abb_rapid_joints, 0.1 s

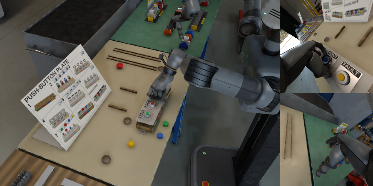R joints 75 120 -71 122 -105 77 -100, 441 -431 152, 0 0 -100, 58 -82 0, 96, tips 17 -13 122, 29 106 123, 6 107 125, -18 107 121. L joints 112 38 -106 118 85 -90 153, 502 34 65, 1 1 -100, -56 -83 -1, 20, tips 17 -21 108, 26 -70 108, 6 -45 64, -14 -43 57. Torso joints 617. Base. Camera 455 949 991, 10 -70 -71, -99 -14 0
T_ROB_R: MoveAbsJ [74.8,120.2,-71.1,122.4,-105.4,77.1,-100.0], vmax, fine, tool0;
T_ROB_R: g_MoveTo 96.0;
T_ROB_R: Set_thumb [16.8,-12.7,121.9];
T_ROB_R: Set_index [29.1,106.0,123.5];
T_ROB_R: Set_middle [5.6,107.0,124.6];
T_ROB_R: Set_ring [-18.0,106.8,121.1];
T_ROB_L: MoveAbsJ [112.1,38.2,-106.4,117.9,85.3,-89.5,153.5], vmax, fine, tool0;
T_ROB_L: g_MoveTo 19.7;
T_ROB_L: Set_thumb [16.7,-21.4,107.8];
T_ROB_L: Set_index [26.1,-70.3,108.1];
T_ROB_L: Set_middle [5.6,-44.7,63.6];
T_ROB_L: Set_ring [-13.6,-43.0,56.6];
Set_torso [616.5];
Set_base [0.0,0.0,0.0];

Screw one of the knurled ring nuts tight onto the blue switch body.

T_ROB_R: MoveAbsJ [74.8,120.1,-71.2,122.2,-105.4,77.1,-100.1], vmax, fine, tool0;
T_ROB_L: MoveAbsJ [111.9,46.8,-110.8,127.8,66.4,-77.9,135.0], vmax, fine, tool0;
T_ROB_L: g_MoveTo 4.7;
T_ROB_L: Set_thumb [18.8,-31.8,105.3];
T_ROB_L: Set_index [25.1,-60.3,104.2];
T_ROB_L: Set_middle [5.6,-44.8,63.5];
T_ROB_L: Set_ring [-13.5,-43.1,56.7];
